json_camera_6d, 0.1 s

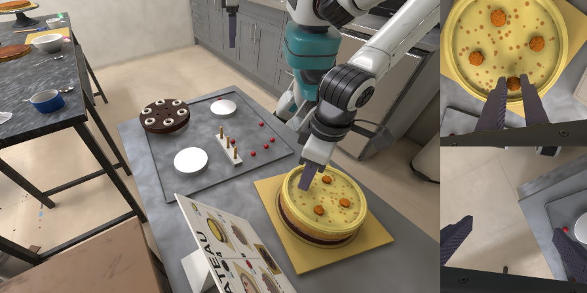R 57 -484 933, 5 70 71, -8 71 -70, 128. L 214 86 519, 5 70 72, -57 61 -56, 21. Base. Camera 545, -5 -70 -71
{"right": {"position": [0.057, -0.484, 0.933], "rotation": [0.995, 0.027, -0.091, -0.083, 0.713, -0.697], "gripper": 0.128}, "left": {"position": [0.214, 0.086, 0.519], "rotation": [0.823, 0.378, -0.423, -0.566, 0.609, -0.556], "gripper": 0.021}, "base": [0.000, 0.000, 0.000]}

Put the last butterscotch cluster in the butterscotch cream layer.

{"right": {"position": [0.057, -0.484, 0.933], "rotation": [0.995, 0.027, -0.091, -0.083, 0.713, -0.697], "gripper": 0.128}, "left": {"position": [0.215, 0.093, 0.526], "rotation": [0.823, 0.378, -0.424, -0.566, 0.608, -0.557], "gripper": 0.017}, "base": [0.000, 0.000, 0.000]}
